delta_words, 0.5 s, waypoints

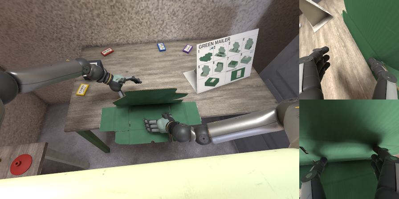R 38 714 311, -40 72 57, -87 -10 -48, 115, tips 0 -67 145, 23 67 146, 0 65 147, -23 65 147. L -91 651 457, 75 66 -1, -32 35 -88, 100, tips 0 59 145, 23 -59 147, 0 -59 147, -23 -59 147. Base. Head -6 58. Camera 1539, 0 85 52, 100 0 0

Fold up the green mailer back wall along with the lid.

R right 1 down 14 near 3 tipnear 1 ccw 1 close 15t500510503i500488503 L left 71 down 3 away 22 tipaway 3 ccw 3 tipright 4 open 2t500505499i500500500m500501500r500501500 B500500500 E499500
